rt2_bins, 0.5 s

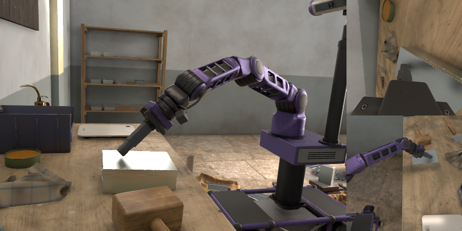R 774 414 79, 72 17 -67, -65 -16 -74, 0. Camera 838 1155 317, -24 -95 -19, -97 24 6

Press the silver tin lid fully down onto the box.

0 129 128 116 129 128 129 254
